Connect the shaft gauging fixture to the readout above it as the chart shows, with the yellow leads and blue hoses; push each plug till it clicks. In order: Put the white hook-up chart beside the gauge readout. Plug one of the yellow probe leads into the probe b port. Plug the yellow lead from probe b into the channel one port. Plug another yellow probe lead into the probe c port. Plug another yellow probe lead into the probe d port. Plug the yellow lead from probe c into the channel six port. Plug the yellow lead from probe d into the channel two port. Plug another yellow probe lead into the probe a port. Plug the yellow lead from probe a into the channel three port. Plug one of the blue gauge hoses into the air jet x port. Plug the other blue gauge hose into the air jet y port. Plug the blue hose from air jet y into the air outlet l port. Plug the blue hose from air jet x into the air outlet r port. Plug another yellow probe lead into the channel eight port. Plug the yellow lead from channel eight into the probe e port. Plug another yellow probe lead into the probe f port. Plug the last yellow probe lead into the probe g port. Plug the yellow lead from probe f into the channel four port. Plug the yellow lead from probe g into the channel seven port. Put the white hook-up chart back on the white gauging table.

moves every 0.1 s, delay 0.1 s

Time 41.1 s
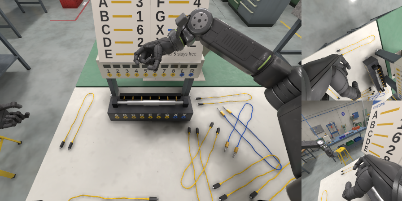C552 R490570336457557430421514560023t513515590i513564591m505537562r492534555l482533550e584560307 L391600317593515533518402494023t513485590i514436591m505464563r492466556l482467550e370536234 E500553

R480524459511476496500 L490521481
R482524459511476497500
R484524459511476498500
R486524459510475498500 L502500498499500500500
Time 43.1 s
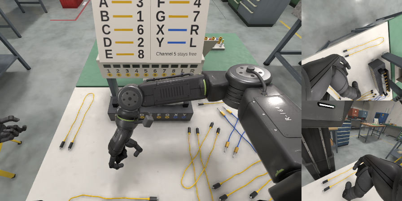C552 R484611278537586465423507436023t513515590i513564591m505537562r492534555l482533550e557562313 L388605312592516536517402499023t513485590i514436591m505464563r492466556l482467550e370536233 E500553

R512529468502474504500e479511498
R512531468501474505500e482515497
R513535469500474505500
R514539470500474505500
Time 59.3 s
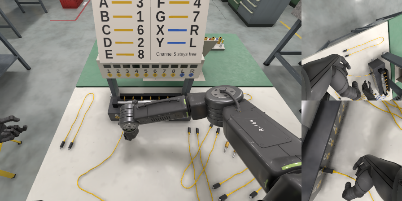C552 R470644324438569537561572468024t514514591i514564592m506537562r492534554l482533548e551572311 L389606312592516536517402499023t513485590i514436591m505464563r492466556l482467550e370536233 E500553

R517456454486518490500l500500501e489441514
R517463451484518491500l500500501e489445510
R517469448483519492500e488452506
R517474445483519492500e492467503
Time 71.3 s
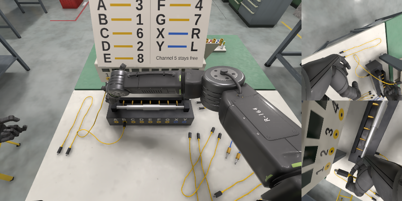C552 R448615356417533545538593502000t514529590i516543592m506538553r492536547l482535543e544564313 L389605312592516536517402499023t513485590i514436591m505464563r492466556l482467550e370536233 E500553

hold
hold
hold
hold
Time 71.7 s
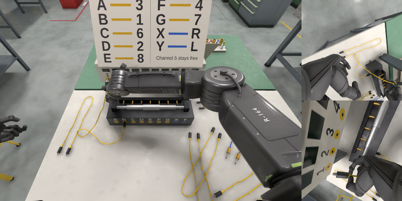C552 R448615356417532545537593502000t513530590i520542592m506538553r492536547l482535543e544564313 L389605312592516536517402499023t513485590i514436591m505464563r492466556l482467550e370536233 E500553

hold
hold
R501500499500501498500
R501501500500503495500e490503498
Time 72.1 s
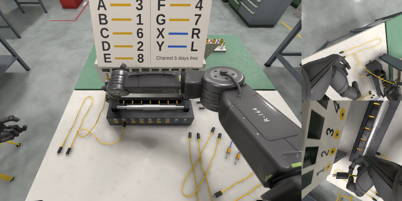C552 R448615356417533546538593502000t513530590i520542592m506538553r492536547l482535543e544564313 L389605312592516536517402499023t513485590i514436591m505464563r492466556l482467550e370536233 E500553

R501503502500505491500e484507496
R501506504500507489500
R501509506500507490500
R501509507500505492500
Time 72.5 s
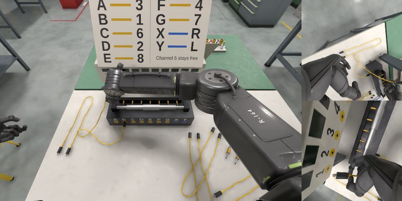C552 R448617358424541550547588499000t513530590i520542592m506538553r492536547l482535543e539565312 L389605312592516536517402499023t513485590i514436591m505464563r492466556l482467550e370536233 E500553

R502506505500503495500
R502503502
hold
hold
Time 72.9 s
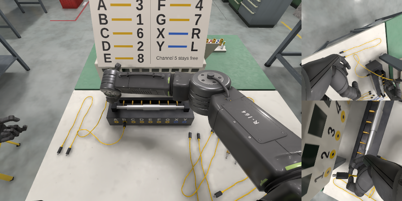C552 R449619359427544552551586498000t513530590i520542592m506538553r492536547l482535543e536565311 L389605312592516536517402499023t513485590i514436591m505464563r492466556l482467550e370536233 E500553

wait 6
R503499499
R504500499
hold
hold
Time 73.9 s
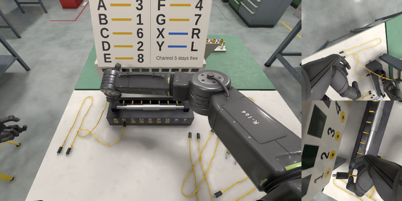C552 R449619359427544552551586498000t513530590i520542592m506538553r492536547l482535543e537566311 L389605312592516536517402499023t513485590i514436591m505464563r492466556l482467550e370536233 E500553

hold
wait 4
R501497502
R500496505
R500496508
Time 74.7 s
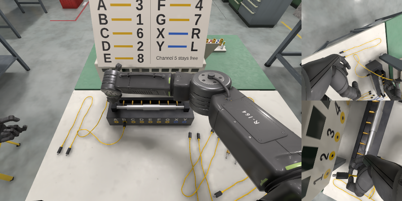C552 R449619360427544552551586498000t513530590i520542592m506538553r492536547l482535543e536565311 L389605312592516536517402499023t513485590i514436591m505464563r492466556l482467550e370536233 E500553

R501497509
R501498507
hold
hold
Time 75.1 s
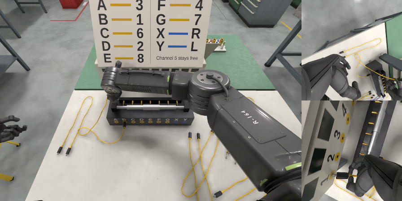C552 R449618363427544552551586498000t513530590i520542592m506538553r492536547l482535543e535565311 L389605312592516536517402499023t513485590i514436591m505464563r492466556l482467550e370536233 E500553

hold
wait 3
R501499495
R501499492
R502499488
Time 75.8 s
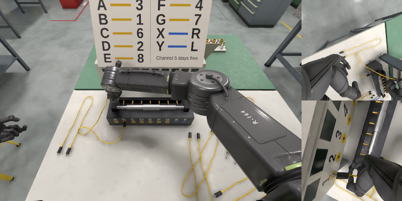C552 R449618362427544552551586498000t513530590i520542592m506538553r492536547l482535543e536565311 L389605312592516536517402499023t513485590i514436591m505464563r492466556l482467550e370536233 E500553

R502499487
R502499490
hold
hold
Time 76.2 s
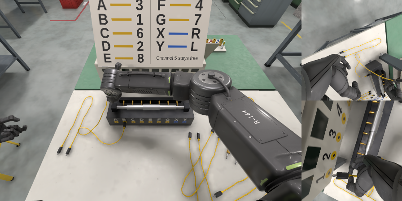C552 R449618359427544552551586498000t513530590i520542592m506538553r492536547l482535543e537565312 L389605312592516536517402499023t513485590i514436591m505464563r492466556l482467550e370536233 E500553

hold
hold
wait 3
R501500503
R502501508
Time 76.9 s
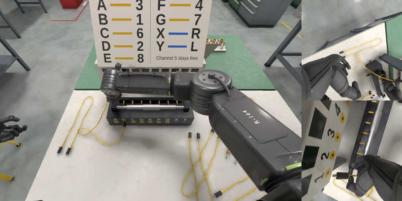C552 R449618359427544552551586498000t513530590i520542592m506538553r492536547l482535543e537565311 L389605312592516536517402499023t513485590i514436591m505464563r492466556l482467550e370536233 E500553

R501501511
R502500511
R501499508
hold
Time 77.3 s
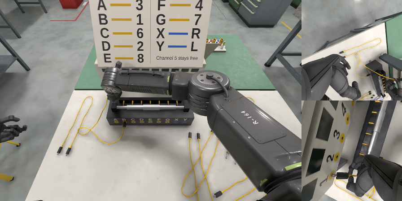C552 R449619363427544552551586498000t513530590i520542592m506538553r492536547l482535543e535566311 L389605312592516536517402499023t513485590i514436591m505464563r492466556l482467550e370536233 E500553

hold
R502499500t503508496i498493495
Rt503509496i498492495
Rt503510495i499490493
